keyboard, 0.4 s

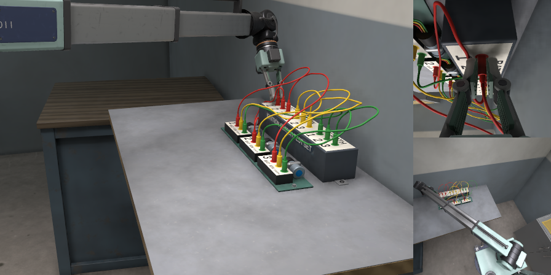R 204 375 1343, 16 82 -54, 96 -1 26, 11. Base. Camera 478, 0 35 94, 100 0 0

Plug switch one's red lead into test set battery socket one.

> r9 z15
